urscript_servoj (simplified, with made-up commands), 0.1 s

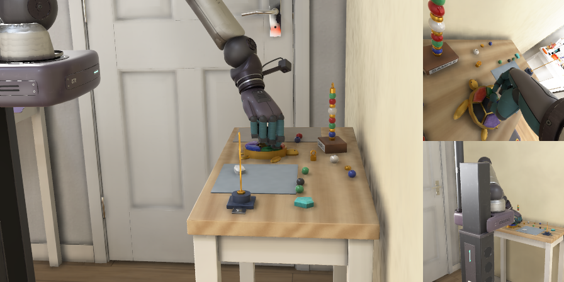R joints -50 62 -27 95 -26 31 118, 528 140 20, 0 0 -100, 52 -85 0, 0, tips 18 36 105, 19 55 106, 7 43 72, -10 40 65, -21 39 58. Torso joints 687. Base. Camera 628 -1135 386, -17 95 -26, 98 17 -4
servoj([-0.8754, 1.0820, -0.4674, 1.6612, -0.4593, 0.5488, 2.0616])
rq_move(255)
set_thumb([0.018, 0.036, 0.105])
set_index([0.019, 0.055, 0.106])
set_middle([0.007, 0.043, 0.072])
set_ring([-0.010, 0.040, 0.065])
set_little([-0.021, 0.039, 0.058])
set_torso([0.687])
set_base([0.000, 0.000, 0.0000])

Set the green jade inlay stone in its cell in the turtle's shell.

servoj([-0.8748, 1.0824, -0.4676, 1.6619, -0.4614, 0.5459, 2.0590])
set_thumb([0.018, 0.037, 0.104])
set_index([0.019, 0.054, 0.106])
set_middle([0.007, 0.043, 0.070])
set_ring([-0.010, 0.040, 0.062])
set_little([-0.020, 0.039, 0.056])
set_base([0.000, 0.000, 0.0002])
